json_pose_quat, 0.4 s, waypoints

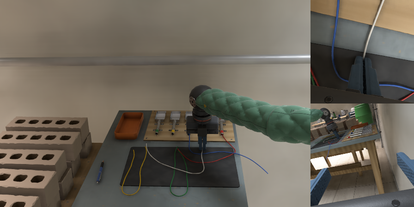R 474 -51 931, 56 83 -7, 83 -56 -3, 110. L 672 658 836, 13 -11 -99, -64 -77 0, 2. Camera -308 1452 1544, 79 -48 -39, -54 -84 -5
{"right": {"position": [0.474, -0.051, 0.931], "rotation": [0.328, -0.651, -0.336, -0.597], "gripper": 0.110}, "left": {"position": [0.672, 0.658, 0.836], "rotation": [0.029, 0.937, -0.339, 0.079], "gripper": 0.002}}

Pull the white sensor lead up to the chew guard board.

{"right": {"position": [0.473, -0.050, 0.931], "rotation": [0.328, -0.650, -0.336, -0.597]}, "left": {"position": [0.690, 0.641, 0.841], "rotation": [0.031, 0.934, -0.346, 0.081], "gripper": 0.000}}
